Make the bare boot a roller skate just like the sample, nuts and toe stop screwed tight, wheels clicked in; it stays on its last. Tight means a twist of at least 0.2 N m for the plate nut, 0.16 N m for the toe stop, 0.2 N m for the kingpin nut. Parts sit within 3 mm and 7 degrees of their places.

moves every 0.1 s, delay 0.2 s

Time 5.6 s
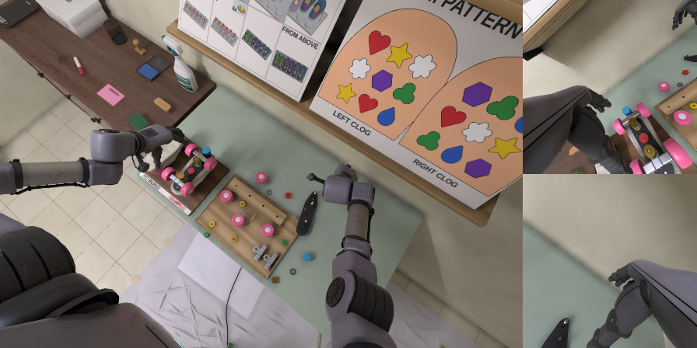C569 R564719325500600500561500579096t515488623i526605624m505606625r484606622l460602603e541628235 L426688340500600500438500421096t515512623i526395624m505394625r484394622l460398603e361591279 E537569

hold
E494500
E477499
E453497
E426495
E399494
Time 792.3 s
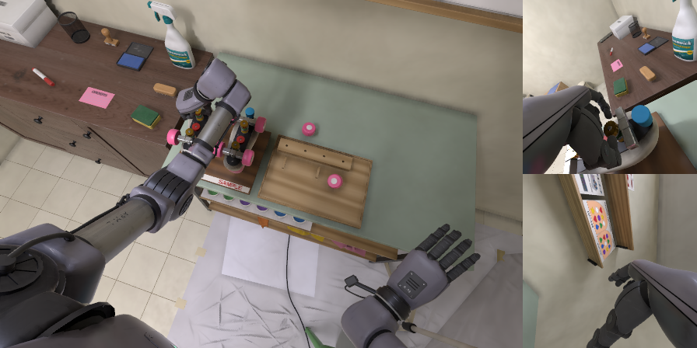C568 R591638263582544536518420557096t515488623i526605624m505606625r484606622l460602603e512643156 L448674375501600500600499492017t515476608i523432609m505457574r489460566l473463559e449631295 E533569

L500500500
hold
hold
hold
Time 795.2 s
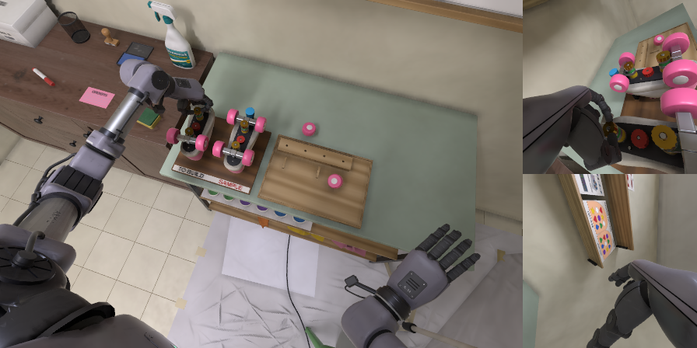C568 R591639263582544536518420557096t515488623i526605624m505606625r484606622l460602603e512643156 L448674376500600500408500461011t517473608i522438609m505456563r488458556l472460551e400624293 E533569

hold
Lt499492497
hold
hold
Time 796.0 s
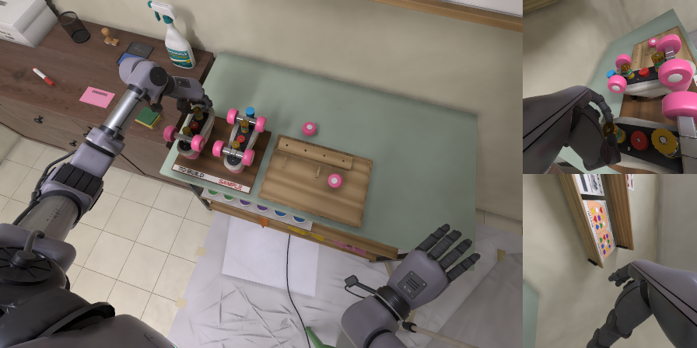C569 R591639263582544536518420557096t515488623i526605624m505606625r484606622l460602603e512643156 L448674377500600500403500476011t516473608i522439609m505455562r488457556l472460551e403623296 E533569

L502499501500528500500
L502499501500528500500
L502499500500529500500
L501500500499529500500
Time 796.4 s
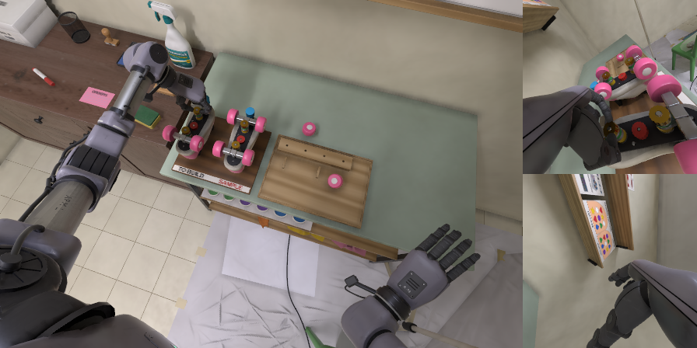C568 R591639263582544536518420557096t515488623i526605624m505606625r484606622l460602603e512643156 L448674377500600500402500518011t516473608i522439610m505455562r488457556l472460551e414619305 E533569

L502500500499529500500
L502500500500529500500
L502499499500521500500
L502499499499509501500
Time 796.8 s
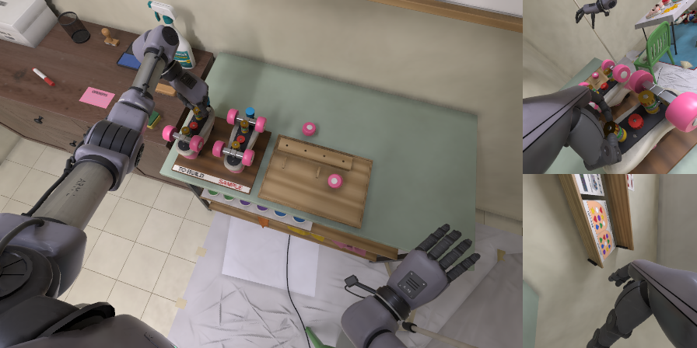C568 R591639263582544536518420557096t515488623i526605624m505606625r484606622l460602603e512643156 L448674377501600500418501557011t516472608i522438610m505455562r488457556l472460551e429610316 E533569

hold
hold
Lt500495498i500506497
Lt500498499i500503499
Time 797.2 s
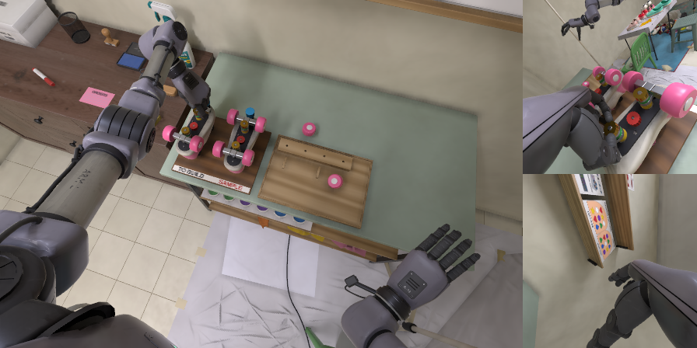C568 R591639263582544536518420557096t515488623i526605624m505606625r484606622l460602603e512643156 L448674376500600500423500564011t515473608i522439610m505455562r488457556l472460551e433607318 E533569

Lt501500500i500499500
Lt500501500
Lt500501500i500499500
Lt499501500i500499500
Lt500502500i500498500
Lt500506501i501494500m500501502r500501501l500501501
Lt500506501i500494500m500501506r500501505l500501504
Lt500504500r500503507l500501504
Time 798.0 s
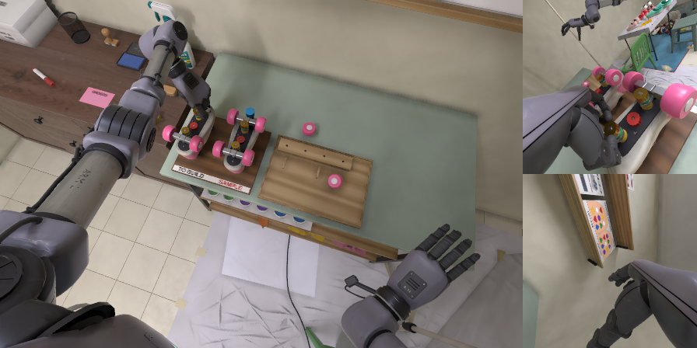C568 R591639263582544536518420557096t515488623i526605624m505606625r484606622l460602603e512643156 L449674376500600499423501564016t515476609i522435610m505455563r488457556l472461551e433607318 E533569

Lt500499499m500500506r500502507l500501505
Lt501497499m500500506r500501505l500501504
L500499500r500500503l500501504
L500496500m500501504
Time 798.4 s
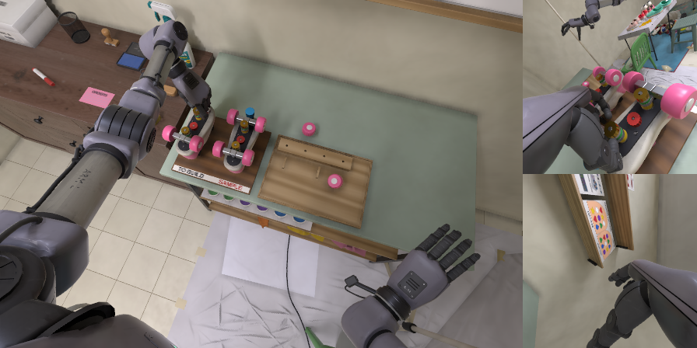C568 R591639263582544536518420557096t515488623i526605624m505606625r484606622l460602603e512643156 L449674376500600499423500564020t515479608i523431610m505456570r489460564l473462557e433607318 E533569

L500493500t500499500
L500491500
L500491500
L500494500
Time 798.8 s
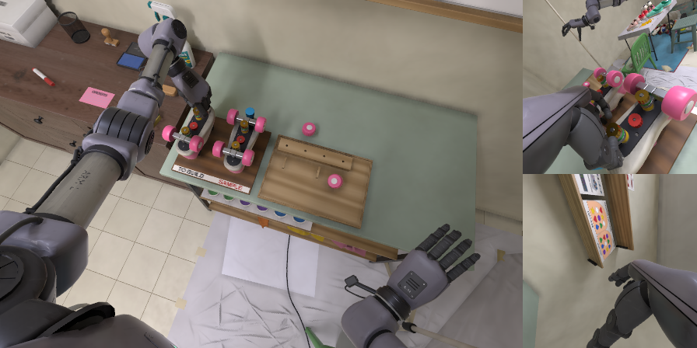C568 R591639263582544536518420557096t515488623i526605624m505606625r484606622l460602603e512643156 L449671376500600500423500564018t516477608i523431610m505457574r489460566l473463559e431609317 E533569

hold
hold
hold
Lt500501502i500497503m500500502
Lt499508510i501489511m500498515
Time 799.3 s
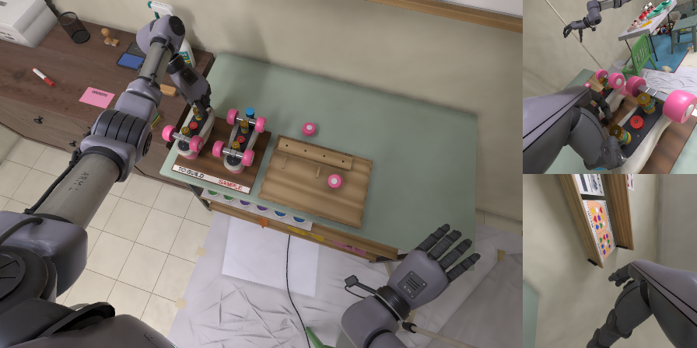C568 R591639263582544536518420557096t515488623i526605624m505606625r484606622l460602603e512643156 L449670376500600499423500564018t516477608i523431610m505457574r489460566l473463559e430609317 E533569

Lt499521515i502475515m500484536
Lt500530512i502473511m500453546
Lt501526505i502479503m500441533
Lm500457513
Lt500506499i501494498m500477501
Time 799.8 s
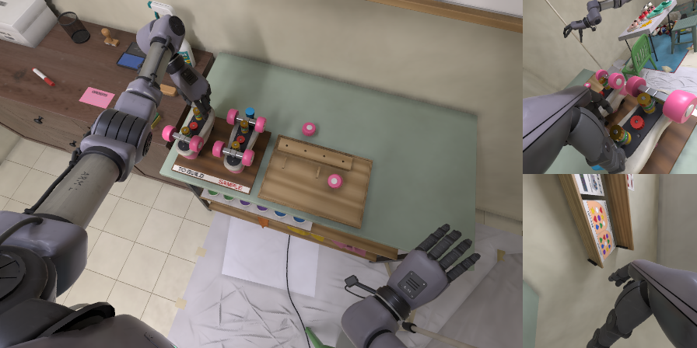C568 R591639263582544536518420557096t515488623i526605624m505606625r484606622l460602603e512643156 L449670376500600499423500564071t515502624i525402626m505429620r489460566l473463559e430609317 E533569

Li500497499
hold
Lt500494501i500504501m500502500
L500500500500497500500t500491501i499509501m500506500
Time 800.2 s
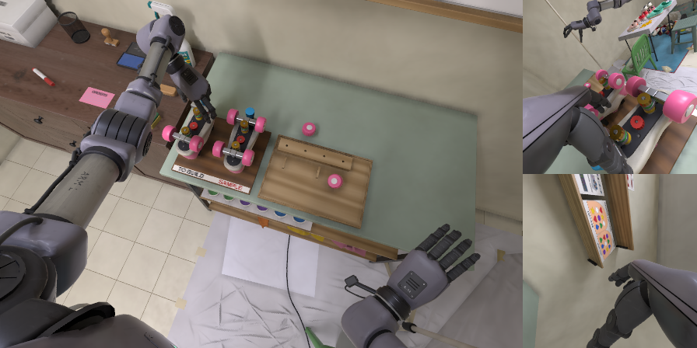C568 R591639263582544536518420557096t515488623i526605624m505606625r484606622l460602603e512643156 L449670376500600499423500564096t515512623i526395624m505394625r489460566l473463559e430609317 E533569

L500499501500493500500t500488501i499511501m500509500
L500499501500488500500t500489500i499511500m500510500
L501498502500483500500t500489500i499510500m500511500
L501498502500478500500t500489500i499511500m500511500
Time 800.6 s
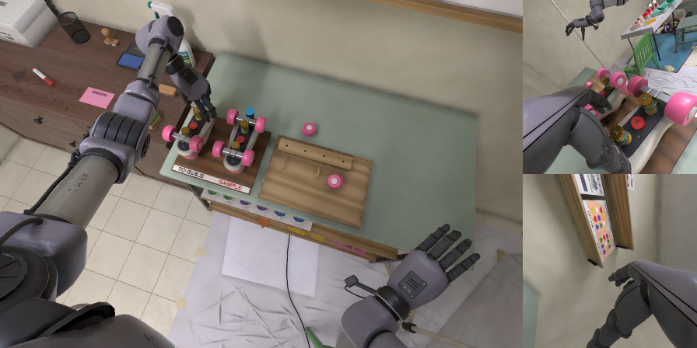C568 R591639263582544536518420557096t515488623i526605624m505606625r484606622l460602603e512643156 L449669377500600500418500558083t515501624i525405625m505401625r489460566l473463559e427612315 E533569

L501497502500474500500t500489500i499511500m500511500
L501497502500472499500t500489500i499511500m500511500
L501497502500472499500t500489500i499511500m500511500
L501497502500471499500t500490500i499510500m500511500
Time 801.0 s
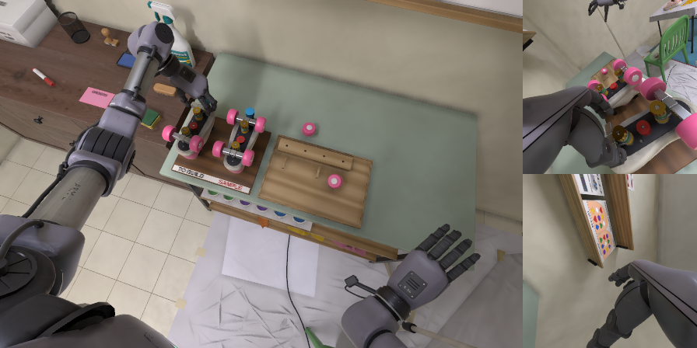C568 R591639263582544536518420557096t515488623i526605624m505606625r484606622l460602603e512643156 L449668377499600499403500526056t515487624i524419625m505415625r489460566l473463559e415618307 E533569

L501497503500471500500t500497500i500505500m500510500
L501497503500472500500t500498500i500503500m500505500
L502497503501472500500t500502500m500499500
L501498502501471500500t500496499i500503499m500501499l500500499
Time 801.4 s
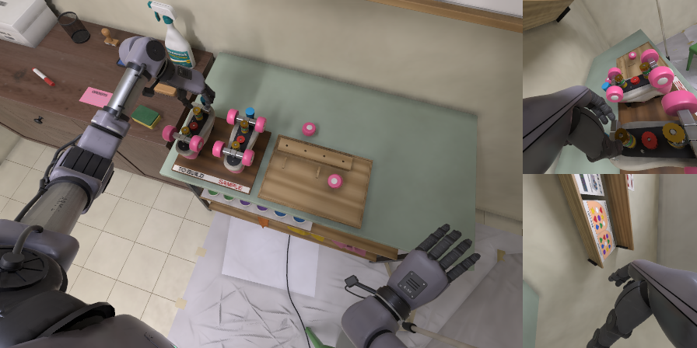C568 R591639263582544536518420557096t515488623i526605624m505606625r484606622l460602603e512643156 L450667379499600499402499483034t515478624i523429625m505428625r489460566l473463559e404621299 E533569

L502498502500471499500t500499500i500501500m500502500l500499500
L502498502500472499500m500501500l500499500
L502498503500472500500t500496500i500502500m500502500r500500499l500500499
L502498503500471501500t500499500i500499500m500501500r500500501l500501500
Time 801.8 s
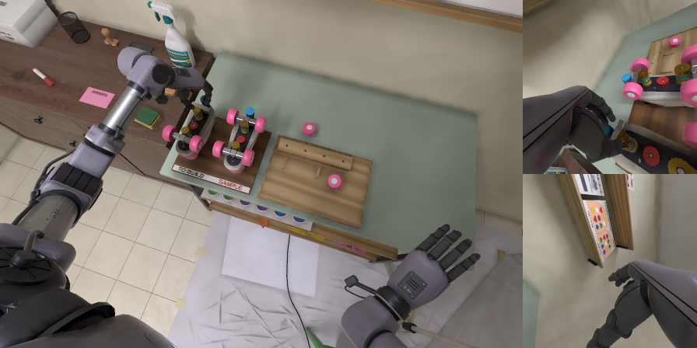C568 R591639263582544536518420557096t515488623i526605624m505606625r484606622l460602603e512643156 L451666380500600499418500443031t515477624i522431625m505430625r489460566l473462559e400625292 E533569

L502499503500471500500t500497500i500501500r500501500
L502499503500471500500t500501500i500499500r500500501l500500501
L502499503500471501500
L503499504500472501500i500499500
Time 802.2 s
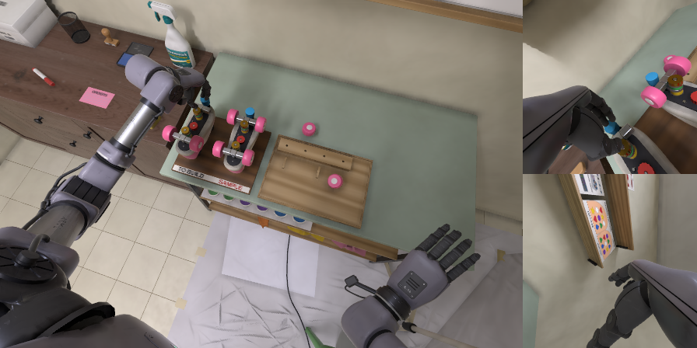C568 R591639263582544536518420557096t515488623i526605624m505606625r484606622l460602603e512643156 L451665381501600499450500413029t515474624i522431625m505431625r489460566l473463559e406631287 E533569

L503500504500472501500
L502501503500471501500
L502501503500471501500
L502500504499471501500
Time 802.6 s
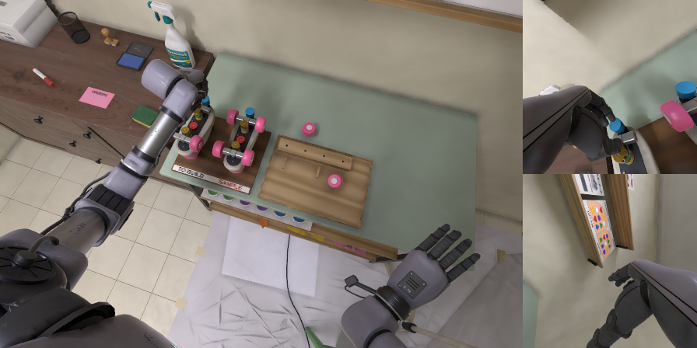C568 R591639263582544536518420557096t515488623i526605624m505606625r484606622l460602603e512643156 L452664383501600500491500400030t515476624i522431625m505431625r489460566l473462560e419636286 E533569

L503500504499472501500
L503500504499471501500
L503500503499472501500
L502500504500472501500
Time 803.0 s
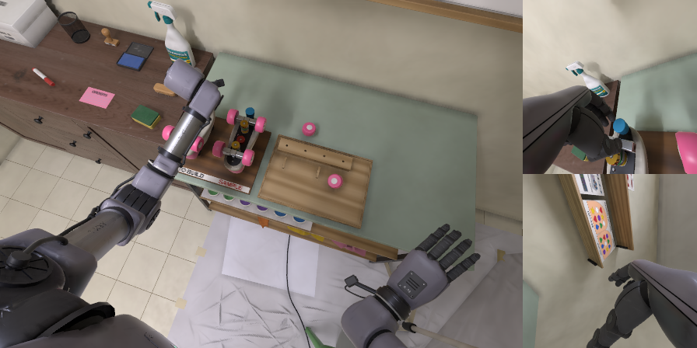C568 R591639263582544536518420557096t515488623i526605624m505606625r484606622l460602603e512643156 L453664384501600500534500406030t515476624i522431625m505431625r489460566l473462560e433637288 E533569

L502500504500471501500
L503500503499472501500
L503500503499472500500
L502500504499471500500
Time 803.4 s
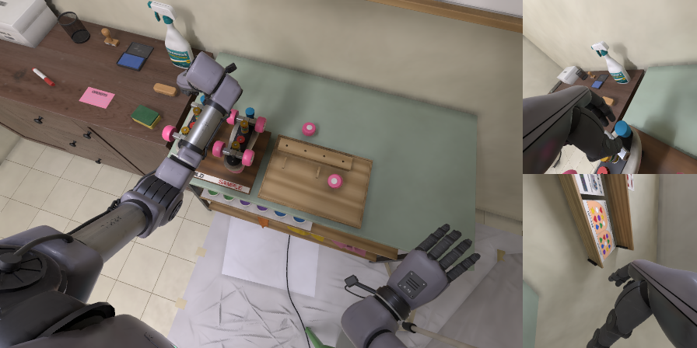C568 R591639263582544536518420557096t515488623i526605624m505606625r484606622l460602603e512643156 L454664386501600500571500429030t515476624i522431625m505431625r489460566l473462560e445633293 E533569

L502500504499472501500
L502499503500476501500
L502499502500479500500
L501500501500484500500
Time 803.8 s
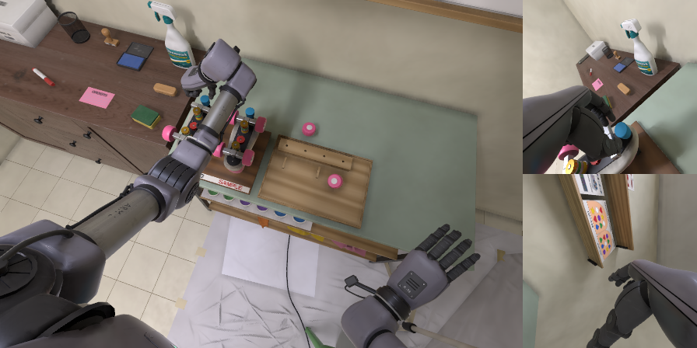C568 R591639263582544536518420557096t515488623i526605624m505606625r484606622l460602603e512643156 L455664387500600500594500465030t515476624i522431625m505431625r489460566l473462560e455624302 E533569

L500499502500490500500
L500499501499495500500
L500500500
hold
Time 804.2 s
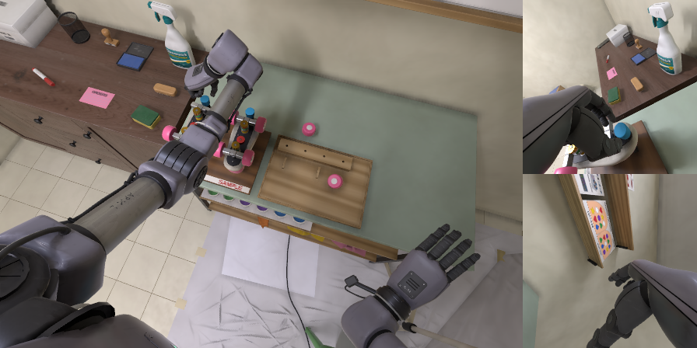C568 R591639263582544536518420557096t515488623i526605624m505606625r484606622l460602603e512643156 L455664388501600500599499485030t515476624i522431625m505431625r489460566l473462560e458619306 E533569

hold
hold
B503494506
B509483519
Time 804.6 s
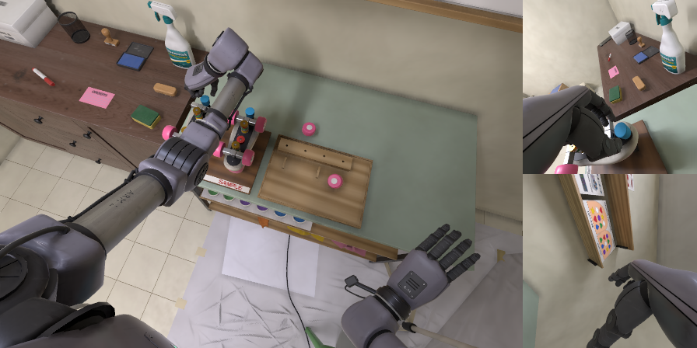C568 R591639263582544536518420557096t515488623i526605624m505606625r484606622l460602603e512643156 L455664388500600499599499486030t515476624i522431625m505431625r489460566l473462560e458619306 E533569

B517469534
B523459545
B526454551
B527452553
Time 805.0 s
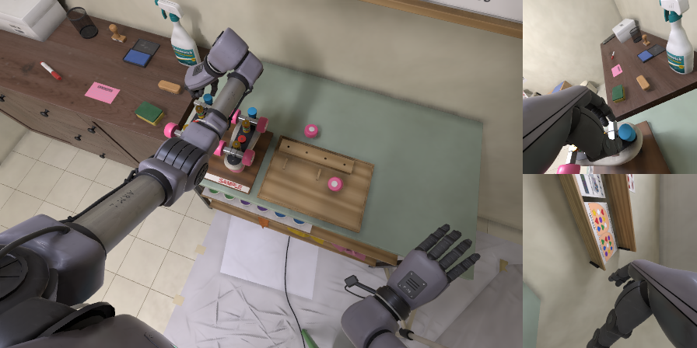C569 R597643264581544539516420558096t515488623i526605624m505606625r484606622l460602603e526647156 L456668384501600499599499490030t515476624i522431625m505431625r489460566l473462560e463623301 E533569

B525455550
B520463541
B513475527
L497499500500500501500 B506489512
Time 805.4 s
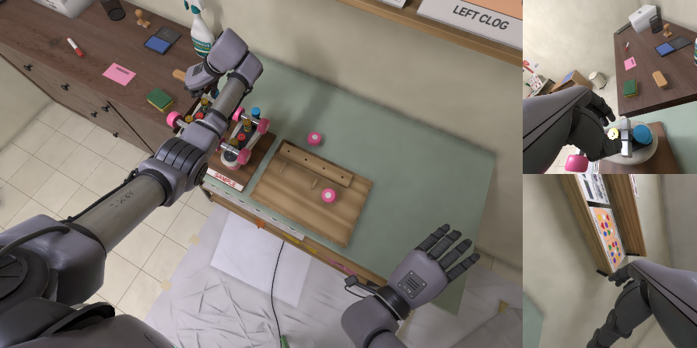C569 R595642265581544539516420558096t515488623i526605624m505606625r484606622l460602603e522646155 L454667383501600499599499490030t515476624i522431625m505431625r489460566l473462560e460622301 E533569

hold
hold
hold
hold
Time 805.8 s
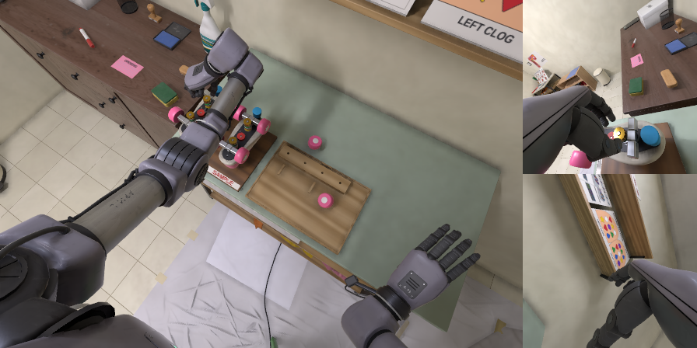C568 R591643262582544537518420557096t515488623i526605624m505606625r484606622l460602603e513647155 L455668386500600500599500486030t515476624i522431625m505431625r489460566l473462560e458623304 E533569

hold
hold
L500503500
L500505499
L500504499
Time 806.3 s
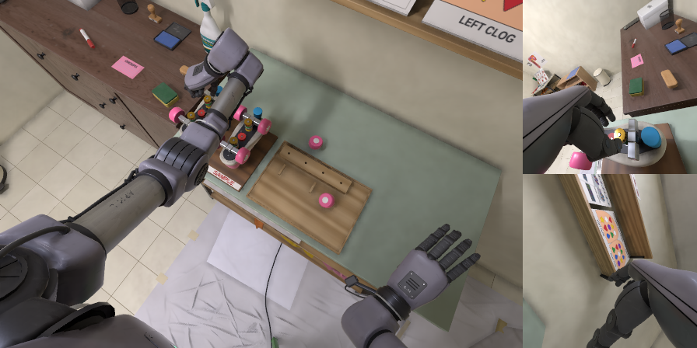C568 R592643262582544537518420557096t515488623i526605624m505606625r484606622l460602603e514647155 L455668386500600499599500486030t515476624i522431625m505431625r489460566l473462560e458623304 E533569

hold
hold
hold
hold
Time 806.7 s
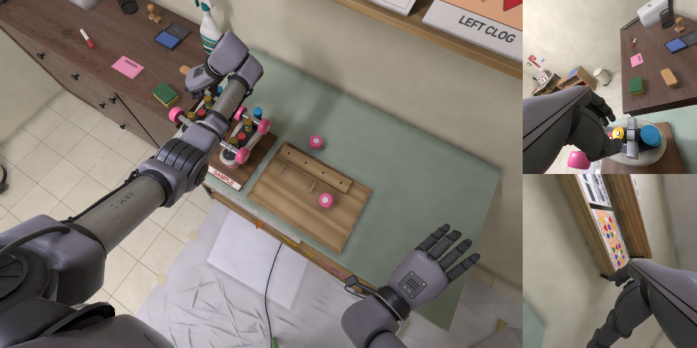C568 R592643262582544537518420557096t515488623i526605624m505606625r484606622l460602603e514647155 L455670386500600499599500486030t515476624i522431625m505431625r489460566l473462560e458624303 E533569

L499504500501501500500
L498508500t500497500i500501500m500501500r500500499
L498509500t500500501r500501500
L499508501t500497500m500501500r500500499
L500508500500501500500t500501500m500500501r500500501
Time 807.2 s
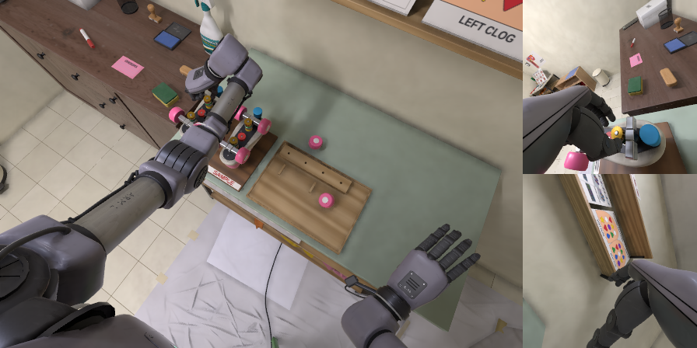C568 R592643262582544537518420557096t515488623i526605624m505606625r484606622l460602603e514647155 L454672386500600500599500486028t515474624i522431625m505431625r489460566l473462560e458624303 E533569

L500507500
hold
L499503499t500501500
Lr500500499
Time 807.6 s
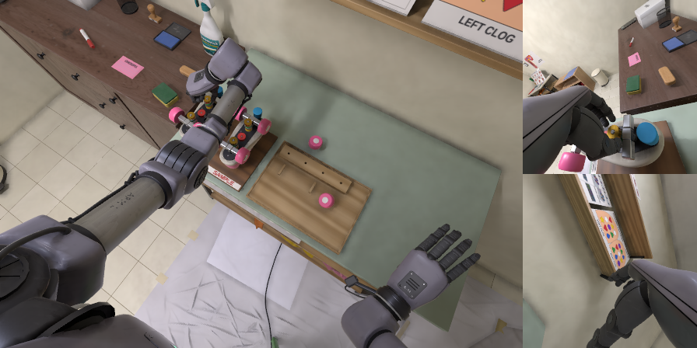C568 R592643262582544537518420557096t515488623i526605624m505606625r484606622l460602603e514647155 L454674386500600500599500485029t515475624i522432625m505431626r489460567l473462560e458625303 E533569

Lm500500499
L500503499
Lt500502500i500502500m500504499
Li500504500m500505500
Li500504500
Li500504500m500504500
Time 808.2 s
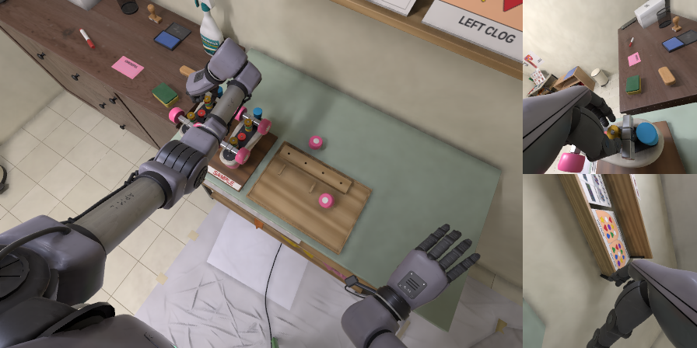C568 R592643262582544537518420557096t515488623i526605624m505606625r484606622l460602603e514647155 L454675386501600501599500485027t515475624i522433625m505433625r489460566l473462560e458625303 E533569

Li500504500m500504500
Li500504500m500504500
Li500504500m500504500
Li500505500m500499500
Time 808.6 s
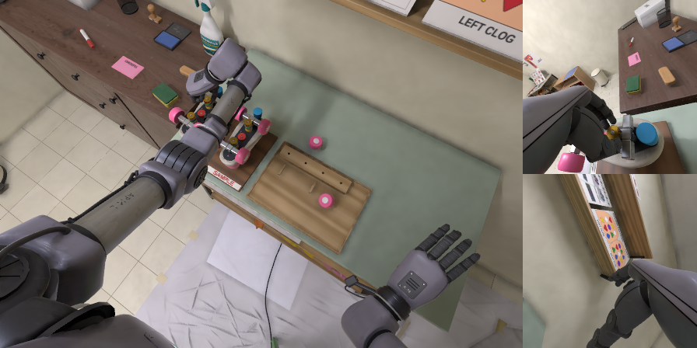C568 R592643262582544537518420557096t515488623i526605624m505606625r484606622l460602603e514647155 L454675386501600501599500485022t515475624i522438625m505439625r489460566l473462560e458625303 E533569

L500503498500502501500t501499501i500501500m500501500
L501503498500509501500t502486497i499506497m500507497r500500499l500500498
L501503498500516500500t503473492i499512495m500513494r500500497
L501503499500519500500t503467487i499517492m500516491l500500497
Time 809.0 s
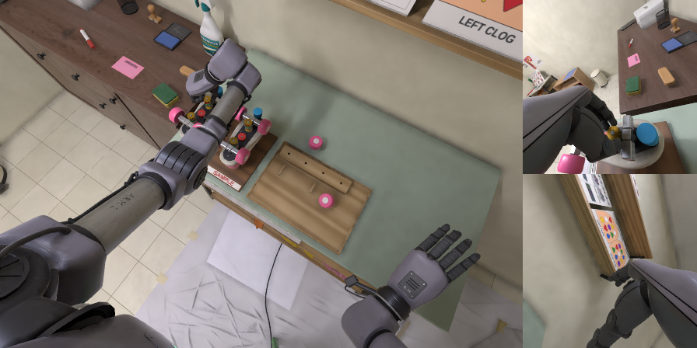C568 R592643262582544537518420557096t515488623i526605624m505606625r484606622l460602603e514647155 L454674386500600501598500479020t515475624i522440625m505440625r489460566l473462559e457626301 E533569

L501502499500519500500t502469488i499518493m500515492r500500497
L501502499500519500500t502469488i498519493m500516493r500500497l500500498
L501502500500519500500l500500498
L501502500500519500500r500500497l500500498
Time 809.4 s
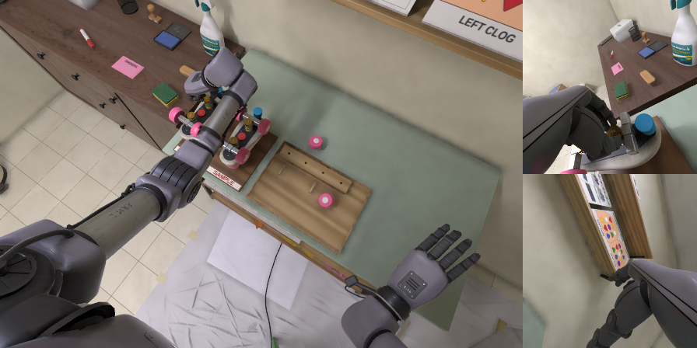C568 R592643262582544537518420557096t515488623i526605624m505606625r484606622l460602603e514647155 L454675386500600501588500452016t516472623i522440625m505442624r489460562l473462556e452633295 E533569

L502502499500519500500r500499497l500500498
L502502499500519500500
L502502499500517500500t501469487m500514492r500499498l500499498
L502502499500510499500
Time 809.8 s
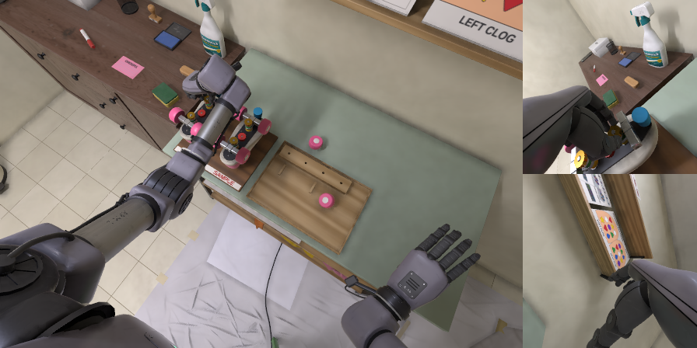C568 R592643262582544537518420557096t515488623i526605624m505606625r484606622l460602603e514647155 L454675386499600501571501430016t517472624i522440626m505443625r488459558l473462554e447638291 E533569

L502502500500504499500t498469488i498520492m500513493r500499498l500499498
hold
hold
L501500500500500500500r500499500l500499499
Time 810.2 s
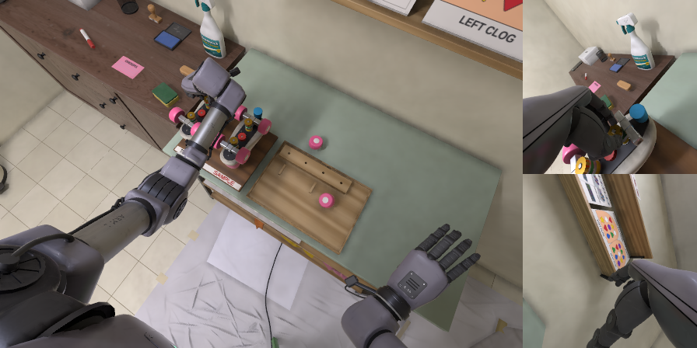C568 R592643262582544537518420557096t515488623i526605624m505606625r484606622l460602603e514647155 L454675386499600501565501424016t518472624i522440626m505444625r488458556l473461552e445639289 E533569

hold
hold
Lt497469488l500499500
Lt497476492i499515494m500510495
L501501500500499499500t499492498i500505498m500504498
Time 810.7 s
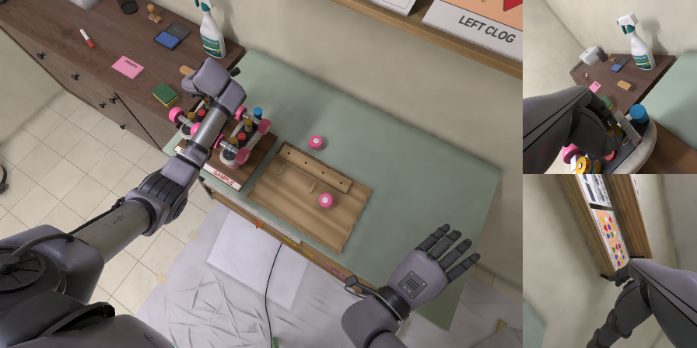C568 R592643262582544537518420557096t515488623i526605624m505606625r484606622l460602603e514647155 L454675386499600501566501425016t517472624i522440626m505443625r488457556l472460551e445639290 E533569

L502501500500498499500t501500500i500499500m500499500l500501500
Lt501500500
Lt501500500m500499500
Lt501501500i500499500m500499500
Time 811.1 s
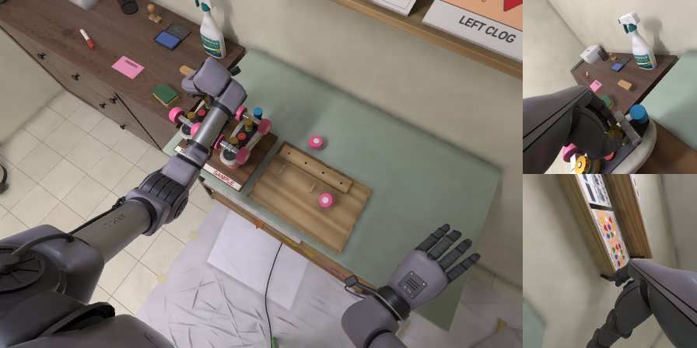C568 R592643262582544537518420557096t515488623i526605624m505606625r484606622l460602603e514647155 L454675386500600501567501426019t517474624i522438626m505442625r488457556l472460551e445638290 E533569

L501501500t501503500i500498500m500497500
Lt500506500i501492500m500491500r500501503l500501502
Lt498504500i501492499m500488500r500501505l500501504
Lt498501500i501494499r500501505l500501505
Lt498498500m500497500r500501505l500501505
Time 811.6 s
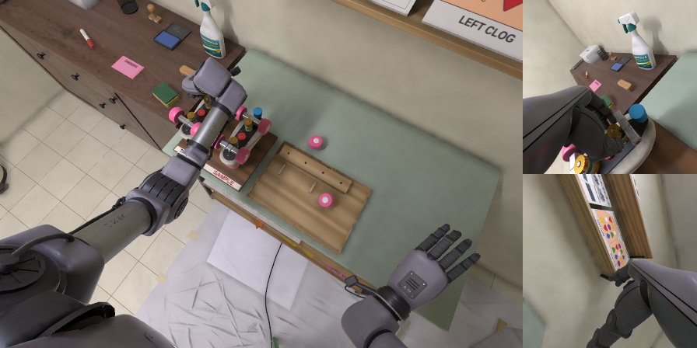C568 R592643262582544537518420557096t515488623i526605624m505606625r484606622l460602603e514647155 L455675386500600501567501426031t517479624i522433625m505433625r488458559l473461553e445638290 E533569

Lt499497500i500497500m500501500r500501505l500501505
L500500501499499500500i500497501r500501504
L501500501499498500500
L501500501499495499500
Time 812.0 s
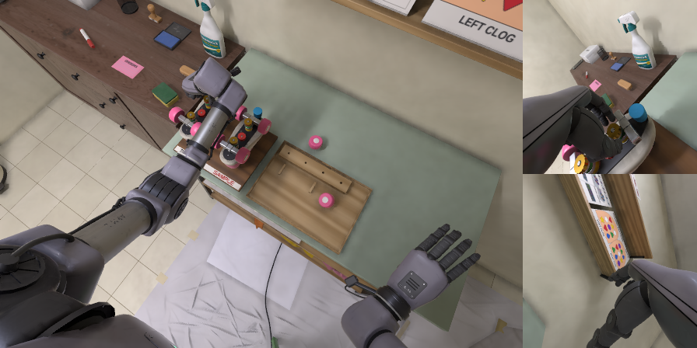C568 R592643262582544537518420557096t515488623i526605624m505606625r484606622l460602603e514647155 L454675386500600500567500426031t515476624i523431625m505430625r489459565l473463559e445638290 E533569

L501501500500487499500
L500501500500480500500
L500500500499478501500i500501500
L499500500500478501500
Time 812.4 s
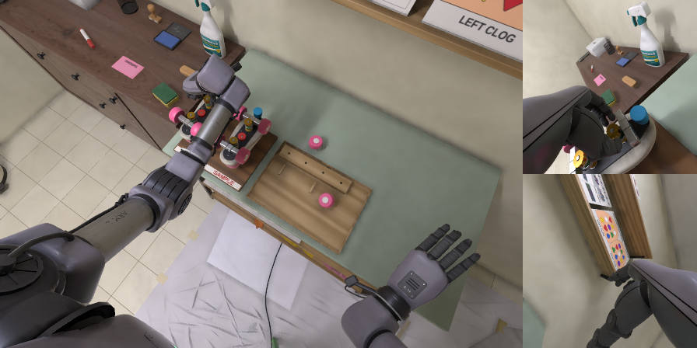C568 R592643262582544537518420557096t515488623i526605624m505606625r484606622l460602603e514647155 L455675386501600500580499440031t515476624i523429625m505431625r489459566l473463559e449636293 E533569

L499500500500477500500i500502500
L500500500500478500500
L500499500500478500500
L500500500499481500500
